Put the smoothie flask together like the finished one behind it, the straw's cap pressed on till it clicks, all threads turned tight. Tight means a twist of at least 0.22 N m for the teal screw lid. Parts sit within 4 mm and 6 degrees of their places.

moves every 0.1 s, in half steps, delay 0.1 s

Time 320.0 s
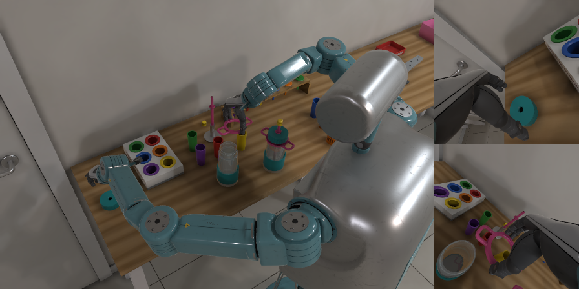C545 R515707481500600494449505586071t515505625i521591625m504591625e585656508 L410739443500600500582500443096t515509624i521397625m504397626e470683368

R471498412512516501500e414468431
R481514441508510498500e443478449
R492526471e471500474
R498522494500502500500e490508493
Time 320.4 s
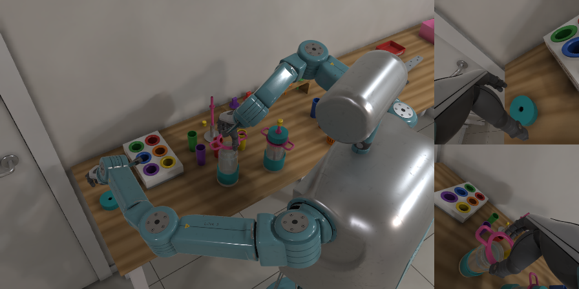C545 R510709468501600500456500590071t515505625i521591625m504591625e572653497 L410739443500600500582500443096t515509624i521397625m504397626e470683368

R500510500
hold
hold
R502510498500500498500
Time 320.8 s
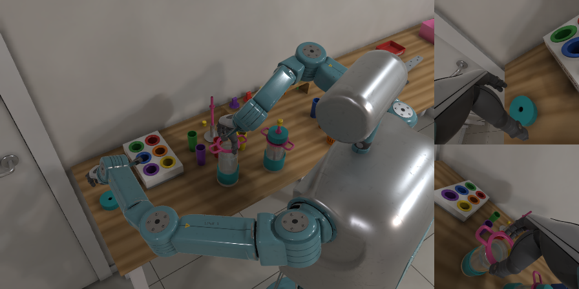C545 R510710467500600500457500590071t515505625i521591625m504591625e572653497 L410739443500600500582500443096t515509624i521397625m504397626e470683368

R502520496500500496500
R500524496
R498524498
R500524500
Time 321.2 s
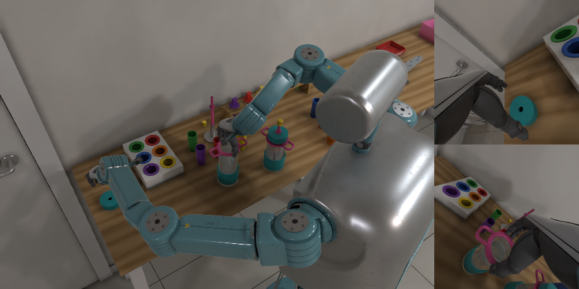C545 R511714467502600500457501590071t515505625i521591625m504591625e571655496 L410739443500600500582500443096t515509624i521397625m504397626e470683368

R500522500
R500520500
R500518500
R500512500
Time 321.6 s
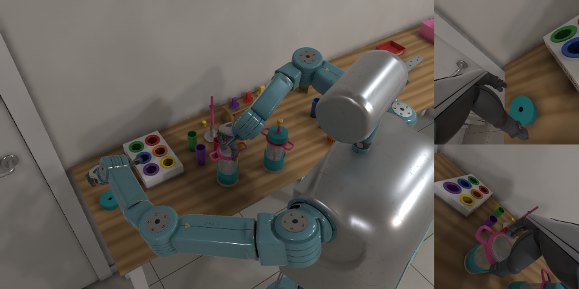C545 R511719467502600500457501590071t515505625i521591625m504591625e570658496 L410739443500600500582500443096t515509624i521397625m504397626e470683368

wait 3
Rt501509500i500494500m500497500
Rt500499500i500499500m500499500
Ri500501500m500501500
Rt500499500i500502500m500502500
Rt500499500i500502500m500503500
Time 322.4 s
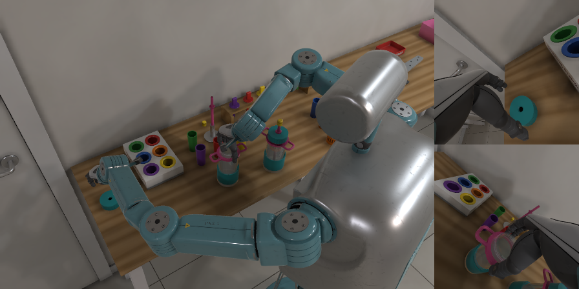C545 R511720467502600500457501590074t515502624i521592625m504592625e570658496 L410739443500600500582500443096t515509624i521397625m504397626e470683368

Rt500498500i500502500m500503500
Rt500492500i500507500m500508500
Rt500492500m500506500
hold
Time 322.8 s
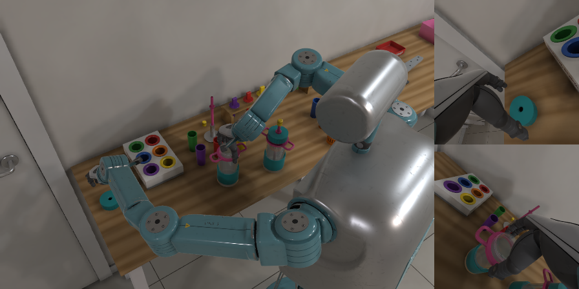C545 R511720467502600500457501590086t515497625i521598625m504598625e570658496 L410739443500600500582500443096t515509624i521397625m504397626e470683368

hold
R500486500
R500464500
R502436500502502500500
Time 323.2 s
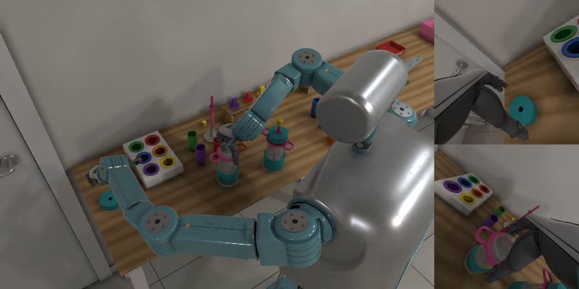C545 R510718467502600500457501590091t515494624i521600625m504600625e570656496 L410739443500600500582500443096t515509624i521397625m504397626e470683368

R504410504502504500500e510440495
R506400508500512500500e515420487
R509404517500522500500e521406479
R513428523500530500500e519416475
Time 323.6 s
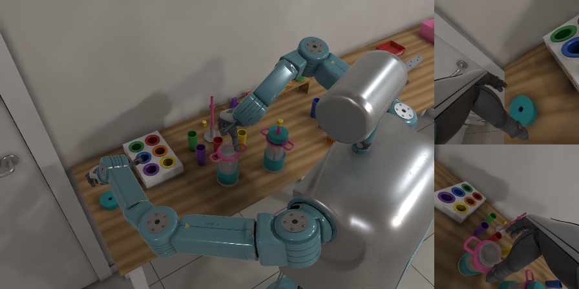C545 R511699468502600501463500593091t515494624i521600625m504600625e573641494 L410739443500600500582500443096t515509624i521397625m504397626e470683368

R516460529500536500500e513450483
R516488531500538498500e507472488
R518506533500538498500e503480488
R518512531500538500500e500488492
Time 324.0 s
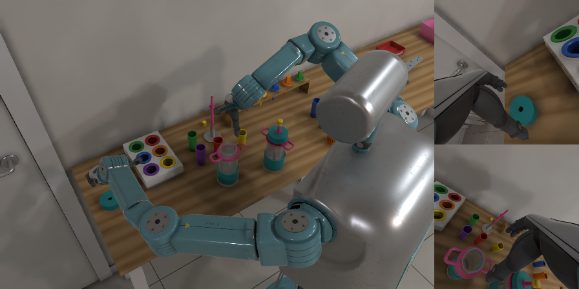C545 R514692473502600500485500599091t515494624i521600625m504600625e575633491 L410739443500600500582500443096t515509624i521397625m504397626e470683368

R518514531500538500500
R516514531502538500500
R516516531502538500500e498500498
R518516531502538500500e500492494
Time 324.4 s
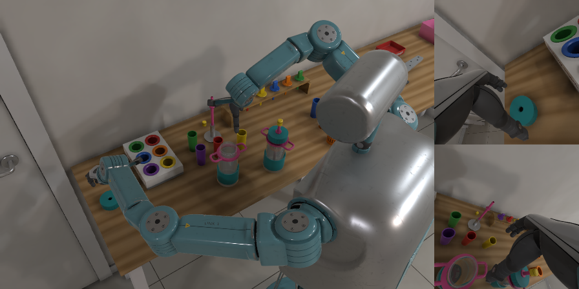C545 R519695481502600500516500599091t515494624i521600625m504600625e575633491 L410739443500600500582500443096t515509624i521397625m504397626e470683368

R518514529500538500500e500498498
R516516529500538500500
R516516531500538500500
R518516531500538500500
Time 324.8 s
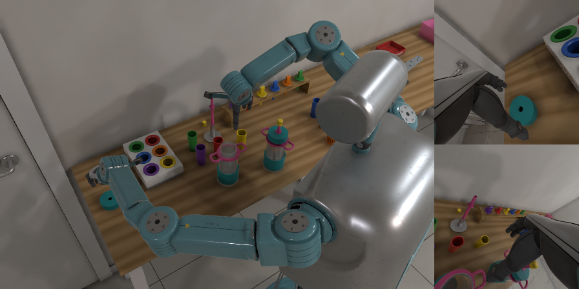C545 R522698487502600500544500590091t515494624i521600625m504600625e575634491 L410739443500600500582500443096t515509624i521397625m504397626e470683368

R520514529500538500500
R524516529502538498500
R527516528502538500500
R529514526500538500500
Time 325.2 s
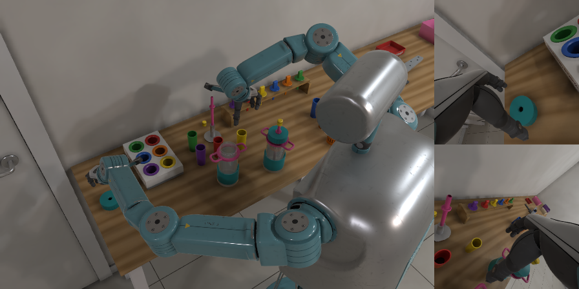C545 R526701493502600500564499576091t515494624i521600625m504600625e576636493 L410739443500600500582500443096t515509624i521397625m504397626e470683368

R533514524500538500500
R537516524500538500500e515502515
R539516522500538500500e518490509
R543514520500538500500e521492513
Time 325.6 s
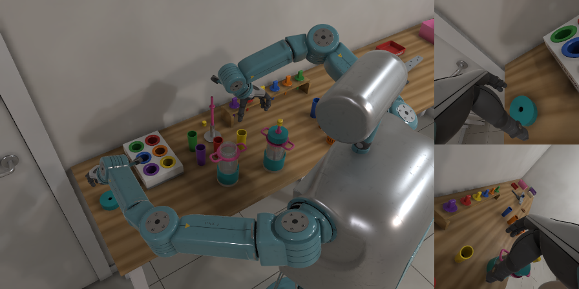C545 R534705499501600499585499552091t515494624i521600625m504600625e580637498 L410739443500600500582500443096t515509624i521397625m504397626e470683368

R545514519500538500500e527502522
R549514519500538500500e531506526
R553516517500538498500e535506526
R555514515500538500500
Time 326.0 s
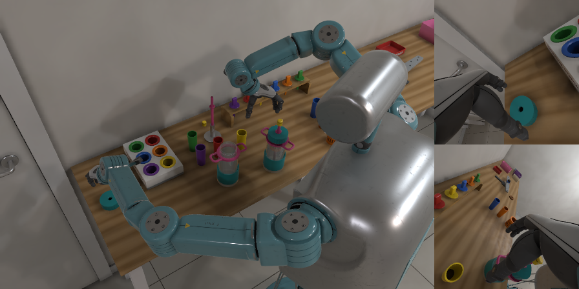C545 R544708503501600499597499526091t515494624i521600625m504600625e586638503 L410739443500600500582500443096t515509624i521397625m504397626e470683368

R557514515500538500500
R561514513500538500500
R565516512500538500500
R568516510500538500500
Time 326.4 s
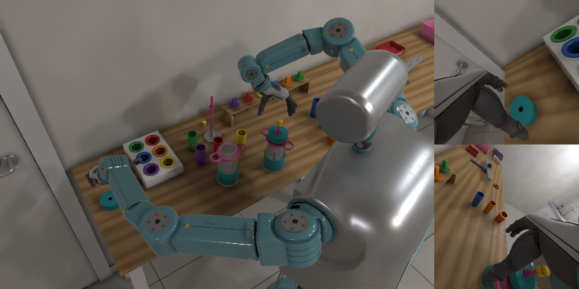C545 R555711506500600499600500501091t515494624i521600625m504600625e594639507 L410739443500600500582500443096t515509624i521397625m504397626e470683368

R570514510500538498500
R572514510500538498500
R574514508500538500500
R574516508500538500500
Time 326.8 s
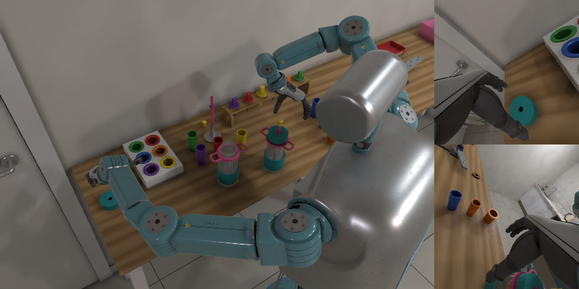C545 R572714508500600499595499470091t515494624i521600625m504600625e613641514 L410739443500600500582500443096t515509624i521397625m504397626e470683368

R574516508500538500500e583522513
R572516508500536500500e592536511
R572516508500538498500e590544507
R572514508500538498500e588542499
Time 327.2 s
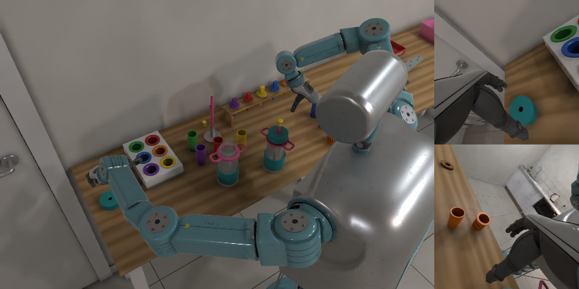C545 R587718510500600500583500445091t515494624i521600625m504600625e632648516 L410739443500600500582500443096t515509624i521397625m504397626e470683368

R572514510500538500500e593546491
R572516508500538500500e595548483
R574516508500538498500e591550477
R572516508500536498500e584550473
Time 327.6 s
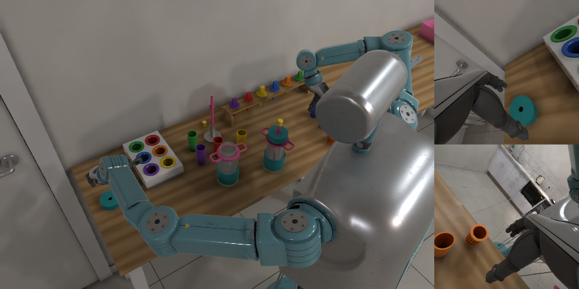C545 R603721512500600500564500423091t515494624i521600625m504600625e652658513 L410739443500600500582500443096t515509624i521397625m504397626e470683368

R570518508500536500500e576548466
R554524507500528500500e558536467
R532532506500518500500
R514530503
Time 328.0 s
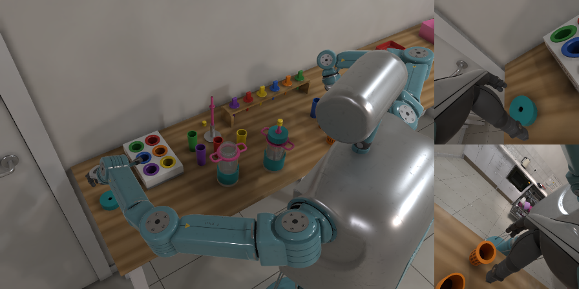C545 R616726513499600500545500411091t515494624i521600625m504600625e664666507 L410739443500600500582500443096t515509624i521397625m504397626e470683368

R504516500500502498500
hold
hold
R500518502t501503500i500496500m500497500
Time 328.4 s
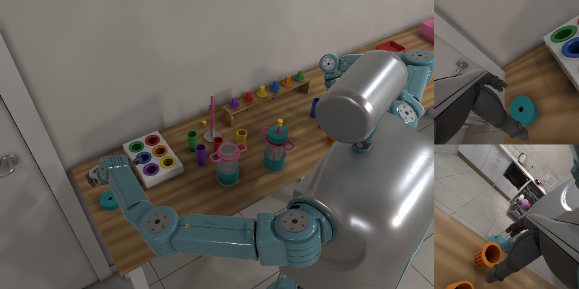C545 R617729514500600500543500410091t515494624i521600625m504600625e664666507 L410739443500600500582500443096t515509624i521397625m504397626e470683368

R500536502502498500500t501505500i500494500m500495500
R500548502
R500552500t500503500i500497500m500499500
R500546502t500508501i500494501m500497500
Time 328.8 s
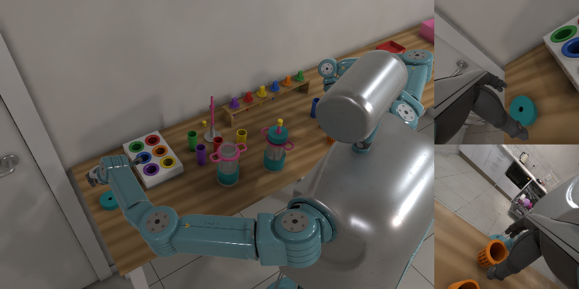C545 R617737514500600500544500410081t515498624i521594625m504596625e662667508 L410739443500600500582500443096t515509624i521397625m504397626e470683368

R500532502t500501500i500500501m500499500
R500516500i500502500e496508500
R500506498e502508498
hold
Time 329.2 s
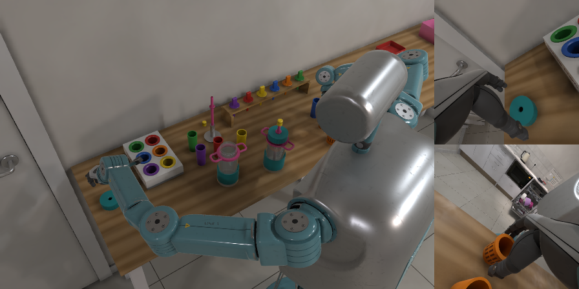C545 R617743514500600500544500410078t515501625i521594626m504594625e661668509 L410739443500600500582500443096t515509624i521397625m504397626e470683368

Rt500499500
Rt500502500i500498500m500497500
Rt500508500i500492500m500492500
Rt500511500i500488500m500488500
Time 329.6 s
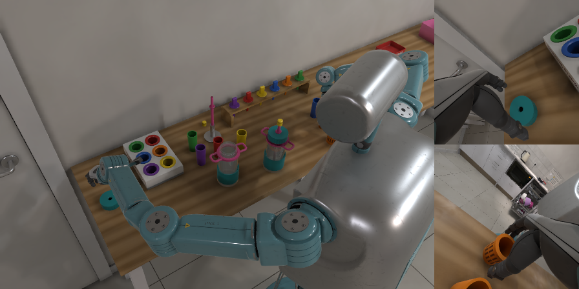C545 R617743514500600501544500410079t515500625i521594625m504594625e661668509 L410739443500600500582500443096t515509624i521397625m504397626e470683368

Rt500511500i500488500m500488500
Rt500510500i500488500m500488500
Rt500510500i500490500m500490500
Rt500508500i500495500m500495500
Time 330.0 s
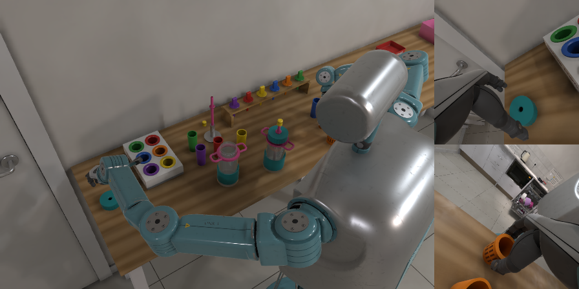C545 R617743514500600501544500410048t515514625i521577626m504577625e661668509 L410739443500600500582500443096t515509624i521397625m504397626e470683368

Rt500498500i500499500m500499500
Rt500503499i500496499m500498499
Rt500510498i499492498m500496498
R500496500t501515497i499490498m500495498
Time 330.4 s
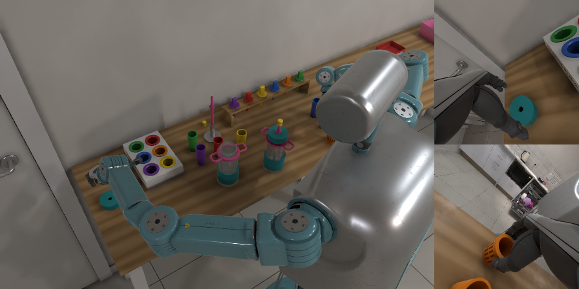C545 R617743514500600501544500410044t515516624i521574625m504575625e661668509 L410739443500600500582500443096t515509624i521397625m504397626e470683368

R498476500t501514498
R494450502500502500500t501515497i500489498m501494499
R478426503504506500500t501515498
R460414504508512500500
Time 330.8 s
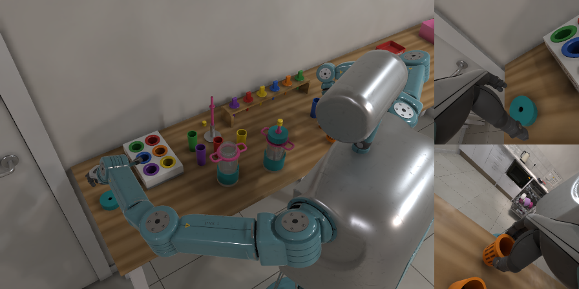C545 R616737514500600501543501410041t515517624i521574625m504574625e662667508 L410739443500600500582500443096t515509624i521397625m504397626e470683368

R436422506512518501500
R417436509514522501500
R403450509516526503500
R397460506516528503500e435466522
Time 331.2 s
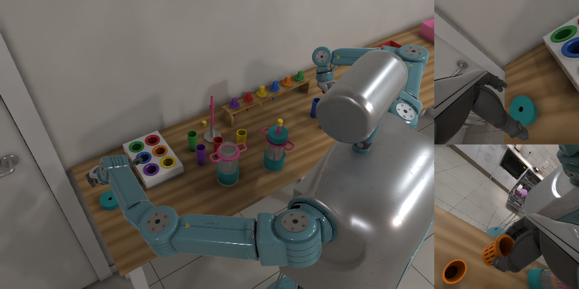C545 R601720516500599511530510405041t515517624i522573625m504574625e654662512 L410739443500600500582500443096t515509624i521397625m504397626e470683368

R396464502514528503500e433462520
R396464496512528505500e429466518
R397464486510528505500e431466512
R399462478508528506500e431468508
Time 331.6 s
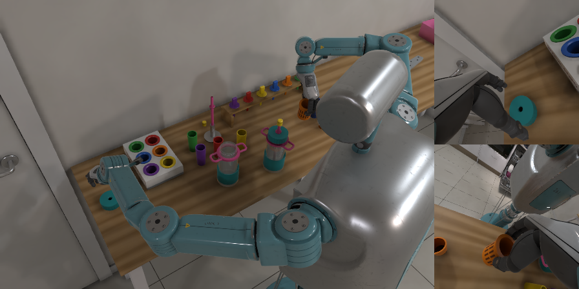C545 R579712516501598520509520402041t515517624i522573625m504574625e638654516 L410739443500600500582500443096t515509624i521397625m504397626e470683368

R401464471506526506500
R402466465502526508500
R404466459500526508500
R406466455498526508500
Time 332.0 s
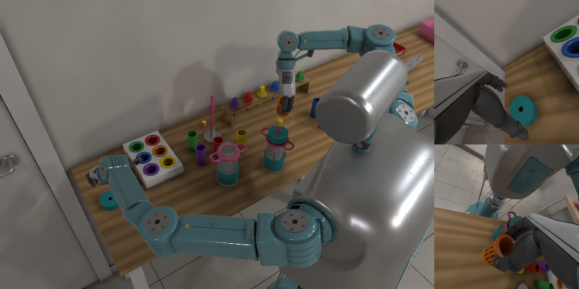C545 R558704510502597523489523403041t515517624i522573625m504574625e624648517 L410739443500600500582500443096t515509624i521397625m504397626e470683368

R411466447496526506500
R413466443494526506500
R417466437492524506500
R422466434490522505500e445474481
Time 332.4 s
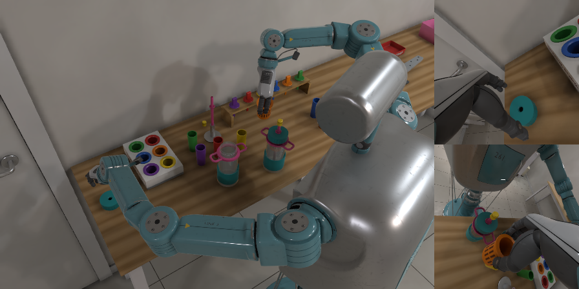C545 R539697498502598519469519407041t515517624i522573625m504574625e610644514 L410739443500600500582500443096t515509624i521397625m504397626e470683368

R426466428488522505500
R430468424486522505500
R432470422486520505500
R434478424486520505500
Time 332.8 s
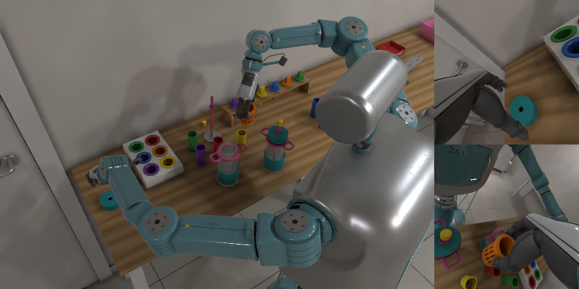C545 R523690482502600510454509412041t515517624i522573625m504574625e599639509 L410739443500600500582500443096t515509624i521397625m504397626e470683368

R442508433486518503500
R455542445488514503500
R474554470494508502500
R491546489
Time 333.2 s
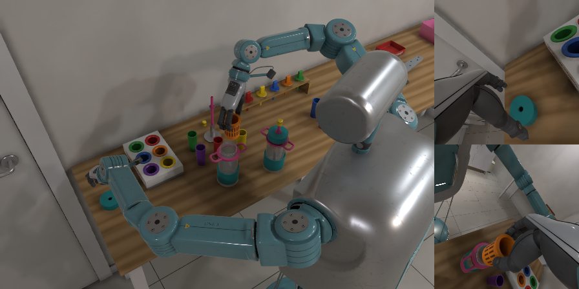C545 R512693468501600501444501417041t515517624i522573625m504574625e591642507 L410739443500600500582500443096t515509624i521397625m504397626e470683368

R498526498
R502510500
Rt502515498m500494499
hold
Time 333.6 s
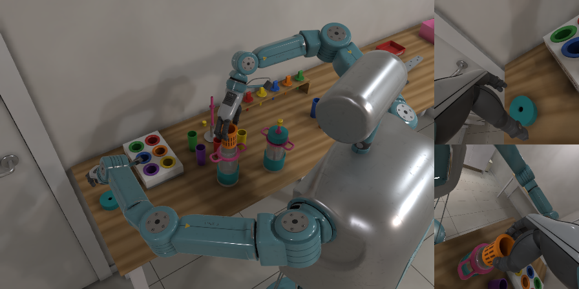C545 R511698467500600500444501417041t515517624i522573625m504574625e590643507 L410739443500600500582500443096t515509624i521397625m504397626e470683368

R500502500498500502500
R500508502498500504500
R500516502496500506500
R502522502
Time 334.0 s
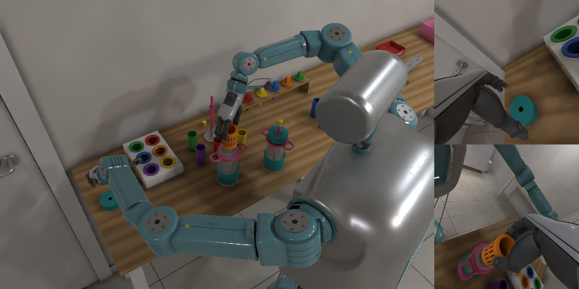C545 R511699468498600499444498417041t516517624i522573625m504574625e591645508 L410739443500600500582500443096t515509624i521397625m504397626e470683368

R502524500
R500530500
R500538500
R500542500
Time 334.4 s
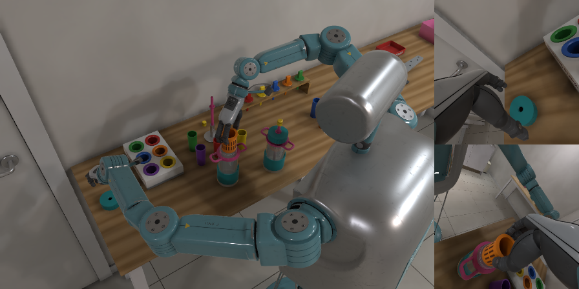C545 R511704468497600498444497418041t516517624i522573625m504574625e591647509 L410739443500600500582500443096t515509624i521397625m504397626e470683368

R500540500
R500534500
R500524500
R500512500
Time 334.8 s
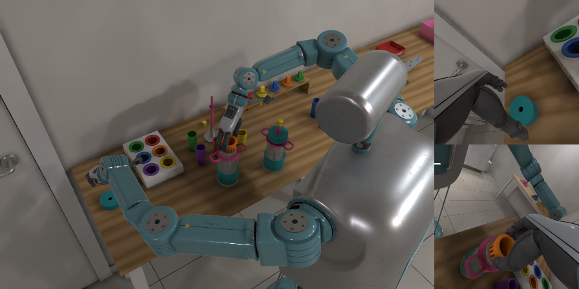C545 R511713468497600498444497417041t516517624i522573625m504574625e590652510 L410739443500600500582500443096t515509624i521397625m504397626e470683368

hold
hold
R500506500t501512498i499493499m500496499
R500508500500502500500t500504500i500497500m500499500
Rt500499500i500501500m500501500
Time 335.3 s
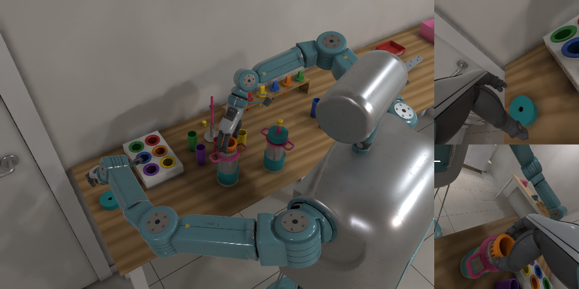C545 R511713467497600498444496418041t516517624i521573625m504574625e590652510 L410739443500600500582500443096t515509624i521397625m504397626e470683368

R500510502t500499500
R500512502t500499500i500503500m500502500
R500514502t500498500i500503500m500504500
Rt500495500i500508501m500509501
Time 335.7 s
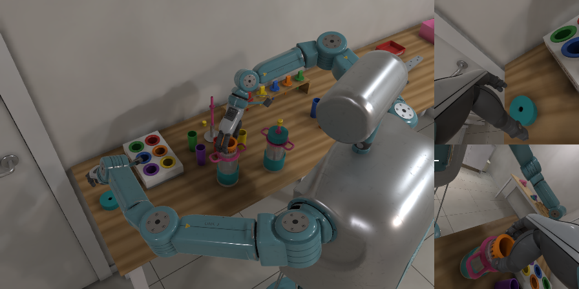C545 R511714467496600497443495418045t516514624i522574624m504575624e591652510 L410739443500600500582500443096t515509624i521397625m504397626e470683368

R500510502t500489500i500516501m500516501
R500486502500500496500t499485500i500523500m500520501
R502460502498500494500t499484500i499524498m500526501
R497454510490508491500t500486499i499514499m500523498
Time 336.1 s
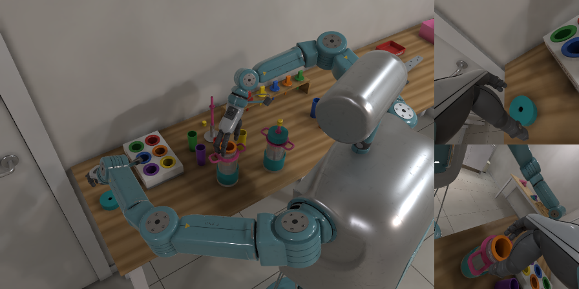C545 R511712468497600497443496418077t515501625i522595625m504593626e591652510 L410739443500600500582500443096t515509624i521397625m504397626e470683368

R497472516483516487500t500490498i500504500m500510499
R497496524477520485500t500495499i500501500m500501500
R497512524475520485500
R497518524475520485500i500501500
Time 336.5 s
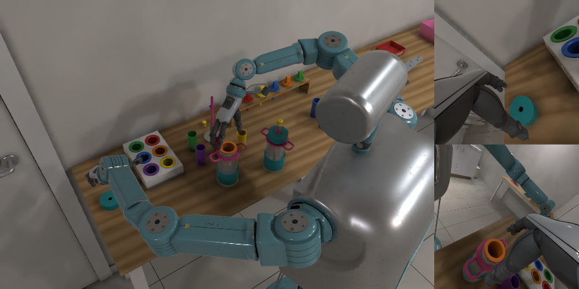C545 R511707471505598483433491426096t515489623i521605624m504607625e591652510 L410739443500600500582500443096t515509624i521397625m504397626e470683368

R497518524475520485500
R495518524475520485500
R497520524475520485500
R497520524475522485500
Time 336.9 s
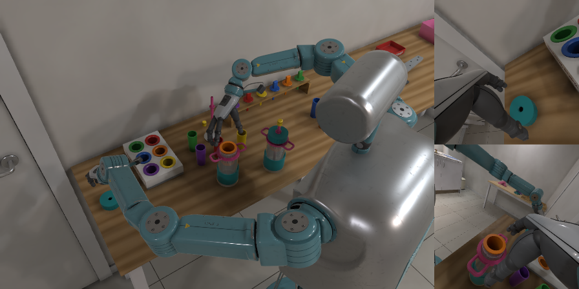C545 R510711476513591461421486440096t515489623i521605624m504606625e591661512 L410739443500600500582500443096t515509624i521397625m504397626e470683368

R499520524475522485500
R497520522475520485500
R497520522475520485500
R497520522475520485500
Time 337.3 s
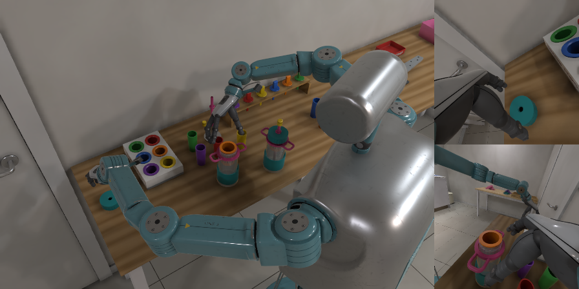C545 R510715480516580443411487456096t515489623i521605624m504606625e591667512 L410739443500600500582500443096t515509624i521397625m504397626e470683368

R499520524475520485500
R499522524475520485500
R499522522475520485500
R499520522475520485500
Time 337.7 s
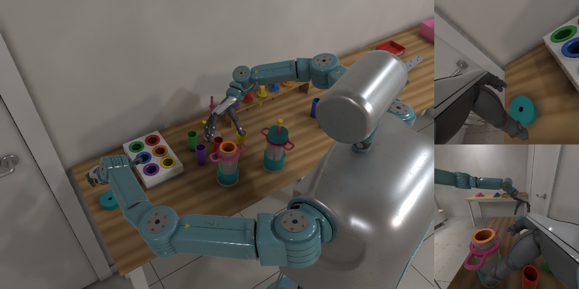C545 R509719484515566426404491472096t515489623i521605624m504606625e591674512 L410739443500600500582500443096t515509624i521397625m504397626e470683368

R499520522475520485500
R499522520475520485500
R499522512477518485500
R502522496484512491500
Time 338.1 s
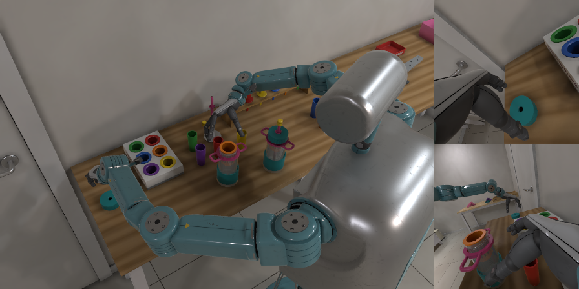C545 R509723488510550414401498487096t515489623i521605624m504606625e592680511 L410739443500600500582500443096t515509624i521397625m504397626e470683368

R503520480492508496500
R503512482
R500504492
hold
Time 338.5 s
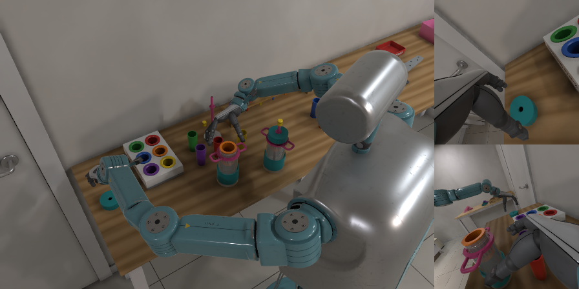C545 R509725485508547412400500491096t515489623i521605624m504606625e594682512 L410739443500600500582500443096t515509624i521397625m504397626e470683368

hold
R501508484 L500518500498500500500t500496501i500504501m500502500
R504516466 L498536498i500503501m500500499
R504524456502498500500 L498550498t500492502i500505501m500501500
R505526452 L498552498t500498500i500502500m500503500
